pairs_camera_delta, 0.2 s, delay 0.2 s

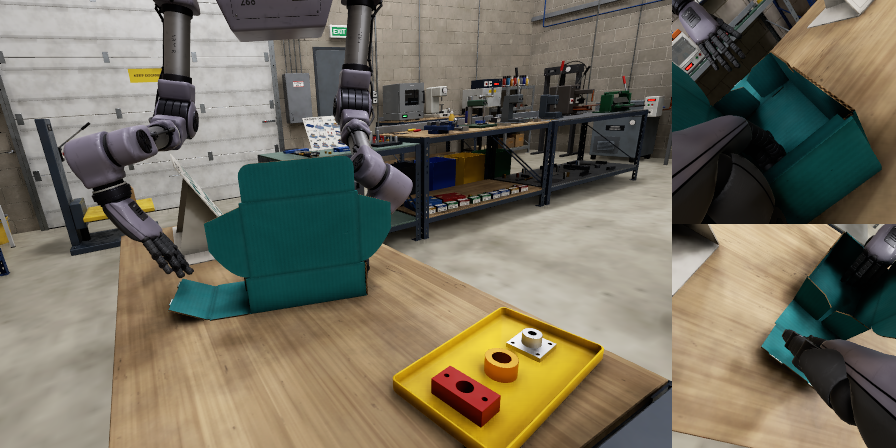R -413 83 750, -36 92 19, 91 30 28, 31, tips 55 104 74, 30 143 97, 5 157 97, -20 144 98, -44 123 85. L 26 117 832, 7 97 24, 98 -12 17, 58, tips 15 -9 125, 24 -84 125, 5 -81 125, -13 -76 121, -34 -76 109. Base. Camera 378, -7 -95 -30

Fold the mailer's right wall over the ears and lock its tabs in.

R: position x=-46 y=+34 z=+1 rotation rx=+0.0 ry=-0.1 rz=+0.5 grip=-2 thumb thumb_x=+0 thumb_y=+0 thumb_z=+0 index index_x=+0 index_y=+0 index_z=+0 middle middle_x=+0 middle_y=-3 middle_z=+5 ring ring_x=+0 ring_y=+0 ring_z=+0 little little_x=+0 little_y=+1 little_z=-1 | L: position x=+2 y=+6 z=+3 rotation rx=-0.1 ry=+0.2 rz=-1.7 grip=-2 thumb thumb_x=+0 thumb_y=-1 thumb_z=+1 index index_x=+0 index_y=+4 index_z=+0 middle middle_x=+0 middle_y=+0 middle_z=+0 ring ring_x=+0 ring_y=+0 ring_z=+0 little little_x=+0 little_y=+0 little_z=+0 | base forward=+0 left=+0 turn_left=+0.0
